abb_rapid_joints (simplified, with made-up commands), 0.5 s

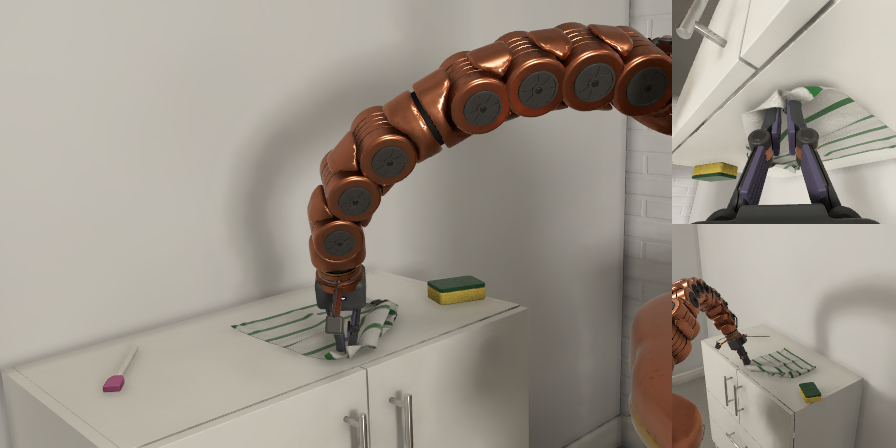R joints -56 20 -25 13 -2 21 101, 203 618 29, 43 0 -91, 0 100 0, 6. Torso joints 591. Camera -960 518 449, 98 9 -20, 8 -100 -5
MoveAbsJ [-56.1,19.7,-25.0,13.0,-1.7,21.3,101.3], v10, fine, tool0;
g_MoveTo 5.5;
Set_torso [591.2];

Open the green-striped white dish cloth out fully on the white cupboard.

MoveAbsJ [-56.9,18.6,-24.6,13.4,0.8,21.4,98.1], v50, fine, tool0;
g_MoveTo 33.4;
